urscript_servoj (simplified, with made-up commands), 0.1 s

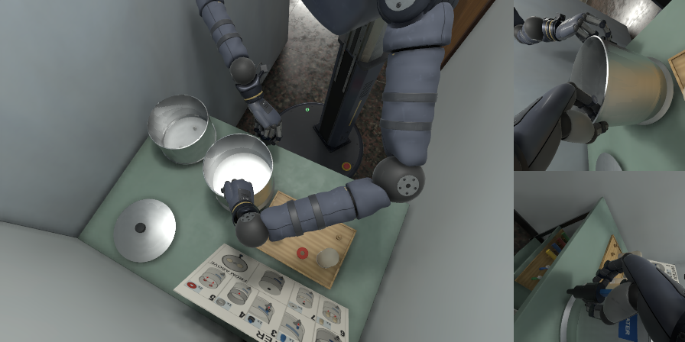R joints 45 19 -96 99 49 -35 -46, 329 117 115, 37 23 -90, -53 85 0, 32, tips 15 24 125, 24 70 125, 6 71 125, -10 40 66, -22 39 60. L joints 31 48 -39 77 101 -76 -128, 511 275 175, 39 -26 -88, 55 83 0, 0, tips 15 -41 124, 24 -54 125, 6 -54 125, -10 -43 56, -22 -42 51. Torso joints 856. Base. Camera 508 519 995, -11 -33 -94, -88 46 -6
right: servoj([0.7859, 0.3241, -1.6696, 1.7279, 0.8601, -0.6170, -0.8108])
right: rq_move(170)
right: set_thumb([0.015, 0.024, 0.125])
right: set_index([0.024, 0.070, 0.125])
right: set_middle([0.006, 0.071, 0.125])
right: set_ring([-0.010, 0.040, 0.066])
right: set_little([-0.022, 0.039, 0.060])
left: servoj([0.5385, 0.8358, -0.6747, 1.3382, 1.7629, -1.3279, -2.2391])
left: rq_move(255)
left: set_thumb([0.015, -0.041, 0.124])
left: set_index([0.024, -0.054, 0.125])
left: set_middle([0.006, -0.054, 0.125])
left: set_ring([-0.010, -0.043, 0.056])
left: set_little([-0.022, -0.042, 0.051])
set_torso([0.856])
set_base([0.000, 0.000, 0.0000])

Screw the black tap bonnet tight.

right: servoj([0.7787, 0.3248, -1.6672, 1.7286, 0.8484, -0.6182, -0.8037])
right: rq_move(188)
right: set_thumb([0.015, 0.027, 0.125])
right: set_index([0.024, 0.067, 0.125])
right: set_middle([0.006, 0.067, 0.125])
right: set_little([-0.021, 0.039, 0.059])
left: servoj([0.5368, 0.8376, -0.6740, 1.3422, 1.7633, -1.3257, -2.2360])
left: set_thumb([0.018, -0.061, 0.116])
left: set_index([0.023, -0.049, 0.123])
left: set_middle([0.005, -0.044, 0.120])
